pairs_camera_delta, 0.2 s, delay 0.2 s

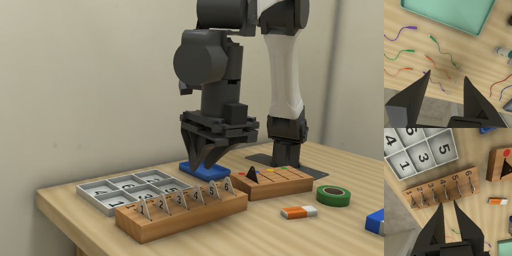R 13 58 701, -5 97 23, 85 -8 53, 25. L 373 132 337, -4 97 23, 71 19 -68, 75. Camera 311, 4 -97 -23

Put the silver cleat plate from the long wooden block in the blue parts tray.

R: position x=+2 y=+13 z=+3 rotation rx=+1.1 ry=-5.3 rz=-1.7
